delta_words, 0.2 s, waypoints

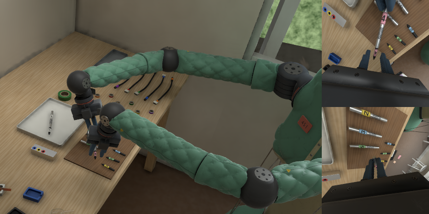R -77 970 1061, 37 91 -21, 93 -34 13, 9. L -52 968 947, -19 98 10, 97 18 16, 30. Camera 1852, 12 60 79, 98 -19 0

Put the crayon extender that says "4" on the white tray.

R left 5 down 1 away 6 tipleft 1 close 9 L right 8 up 33 near 29
